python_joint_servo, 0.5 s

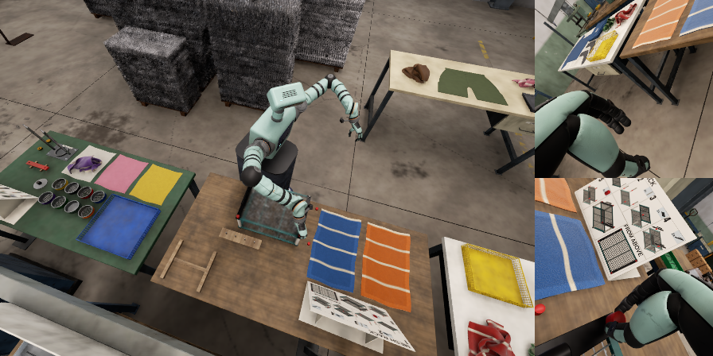R joints -36 134 18 111 84 -56 118, 460 -460 982, 0 0 -100, 69 -73 0, 5, tips 14 27 104, 13 51 105, 6 38 52. L joints 66 94 -51 122 99 -67 55, 473 293 1051, 0 0 -100, -96 28 0, 40, tips 13 -13 105, 18 -66 105, 4 -65 105. Torso joints 250. Base. Camera 462 -874 2125, -25 47 -85, 86 51 2
right.servo_j([-0.628, 2.332, 0.322, 1.931, 1.464, -0.975, 2.062])
right.gripper.move(0.005)
right.move_thumb(0.014, 0.027, 0.104)
right.move_index(0.013, 0.051, 0.105)
right.move_middle(0.006, 0.038, 0.052)
left.servo_j([1.144, 1.639, -0.887, 2.130, 1.724, -1.177, 0.951])
left.gripper.move(0.040)
left.move_thumb(0.013, -0.013, 0.105)
left.move_index(0.018, -0.066, 0.105)
left.move_middle(0.004, -0.065, 0.105)
torso.move(0.250)
base.move(0.000, 0.000, 0.000)

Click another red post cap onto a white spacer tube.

right.gripper.move(0.010)
right.move_thumb(0.014, 0.024, 0.105)
right.move_index(0.013, 0.054, 0.106)
left.move_thumb(0.013, -0.012, 0.105)
